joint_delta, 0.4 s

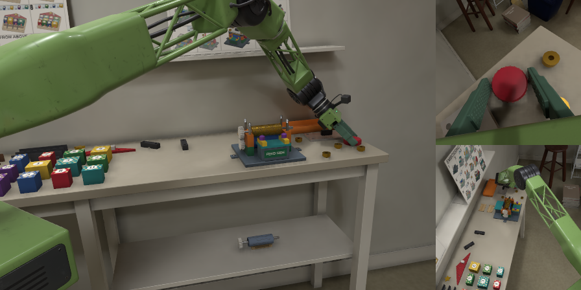R joints 6 70 61 -60 50 112, 1132 -278 12, 15 -69 -71, -98 -22 0, 63. Torso joints 681. Base. Camera -22 -498 382, 79 53 -32, 54 -84 -5

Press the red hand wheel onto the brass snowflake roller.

R500500500500500500456 B500500500
